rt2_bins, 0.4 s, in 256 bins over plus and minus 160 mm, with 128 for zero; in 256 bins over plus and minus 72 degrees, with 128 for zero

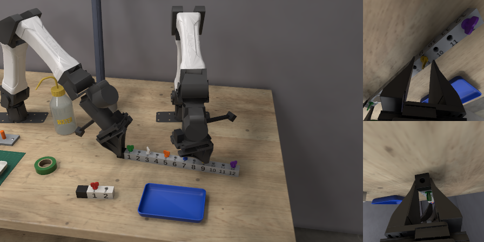R 278 94 20, 15 59 -79, -97 24 0, 25. L 338 355 43, 0 0 -100, 94 33 0, 32. Camera 1117 256 710, -82 3 -57, 3 100 1

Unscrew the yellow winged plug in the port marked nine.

0 128 128 128 128 128 128 206 128 128 128 128 128 126 198
